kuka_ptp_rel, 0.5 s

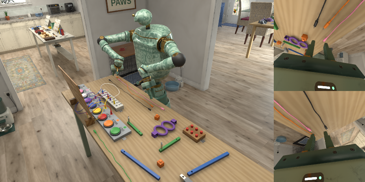R joints 99 20 -117 118 126 -122 70, 352 -174 100, 0 -54 -84, 95 -26 17, 30. L joints 104 64 -125 133 101 -119 40, 336 378 101, 2 51 -86, -96 -22 -15, 30. Torso joints 322. Base. Camera 1063 1287 836, -47 -73 -50, -82 57 -6

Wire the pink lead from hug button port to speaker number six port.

R: PTP_REL {A1 -4.82, A2 -4.46, A3 -8.38, A4 1.30, A5 1.61, A6 -4.50, A7 -3.35}
L: PTP_REL {A1 -12.62, A2 2.53, A3 -0.27, A4 -2.23, A5 -6.43, A6 -11.42, A7 -5.20}
